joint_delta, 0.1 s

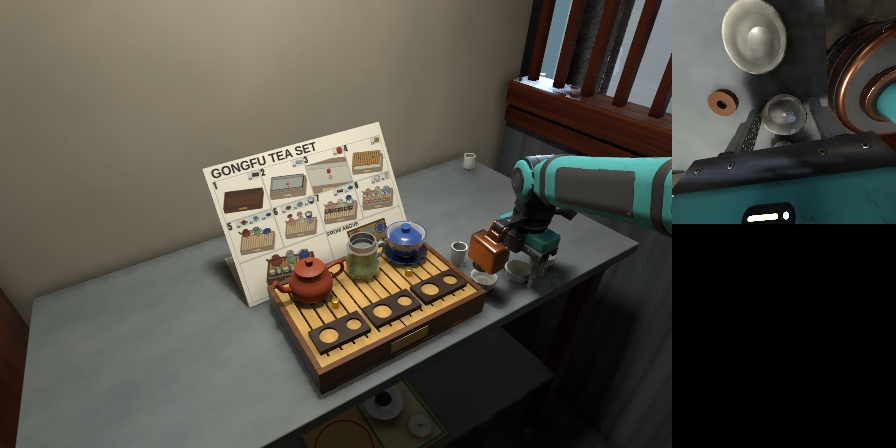R joints 23 -6 120 0 65 -117, 526 -200 822, 0 0 -100, -100 -6 0, 68. Camera 76 397 1425, 76 -32 -57, -42 -90 -6

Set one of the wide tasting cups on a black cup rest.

R500501503500495500500
